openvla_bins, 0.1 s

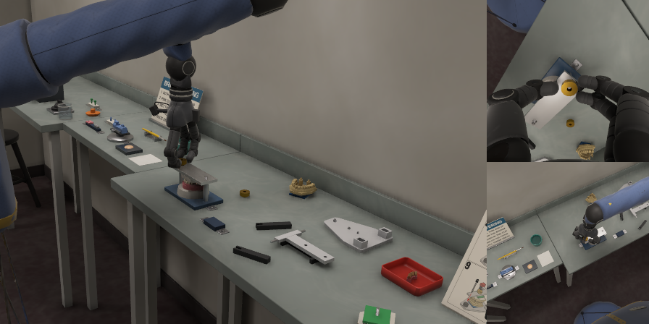R -168 3 1491, -4 94 34, 28 -32 91, 29, tips 0 -27 159, 15 25 160, -15 25 160. Camera 1413, 4 -94 -34

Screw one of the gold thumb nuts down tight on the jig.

128 128 128 129 94 115 49 128 128 128 128 128 128 128 128 128
